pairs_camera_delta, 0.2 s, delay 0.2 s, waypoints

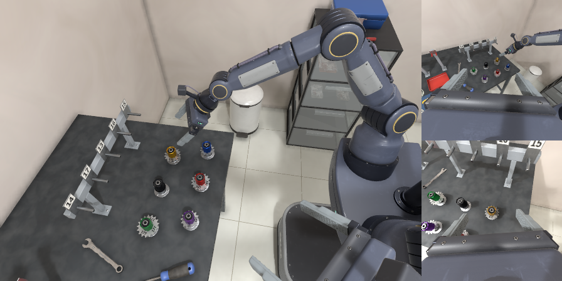R -106 -41 837, -62 53 58, -14 -80 58, 110. L 111 142 363, -58 -26 77, 73 -57 36, 110. Camera 825, -6 -59 -81

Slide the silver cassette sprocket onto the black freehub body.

R: position x=-40 y=+37 z=+36 rotation rx=-0.6 ry=+3.5 rz=+0.0 | L: position x=+0 y=-1 z=+0 rotation rx=+0.0 ry=+0.0 rz=+0.1
